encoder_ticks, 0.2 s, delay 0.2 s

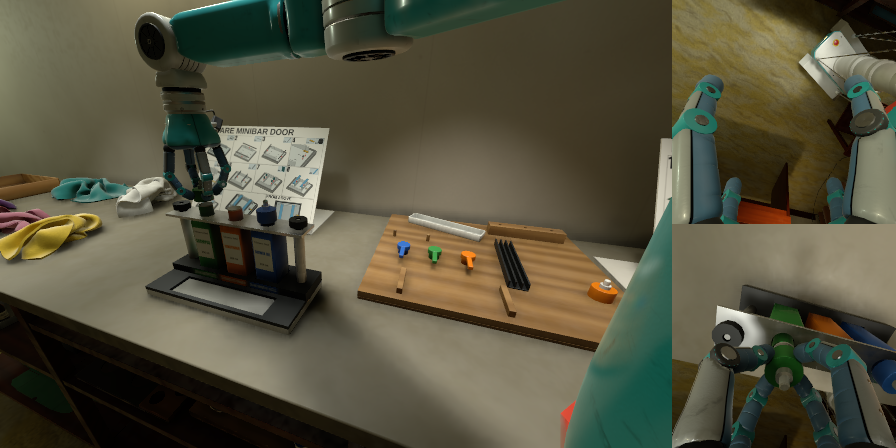R joints 86 32 -77 42 93 -86 -148, 623 -224 980, 0 0 -100, -100 9 0, 26, tips 0 -20 122, 21 0 122, 0 19 123, -19 0 123. L joints 88 78 -44 115 -61 114 -25, 347 300 1220, 0 0 -100, 0 -100 0, 126, tips 0 73 123, 73 0 123, 0 -73 123, -73 0 123. Torso joints 480. Base. Head -46 23. Camera 141 -66 1109, 64 -66 -39, -72 -70 0
3024,2407,1175,2528,3108,1068,366,26,0,-20,122,21,0,122,0,19,123,-19,0,123,3048,2937,1542,3353,1354,3341,1766,126,0,73,123,73,0,123,0,-73,123,-73,0,123,480,0,0,2048,1529,2311

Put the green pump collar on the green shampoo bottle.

3015,2401,1175,2516,3103,1076,358,12,0,-8,117,3,-1,113,1,1,114,-1,-1,114,3048,2937,1542,3353,1354,3341,1766,126,0,73,123,73,0,123,0,-73,123,-73,0,123,480,0,0,2048,1531,2311
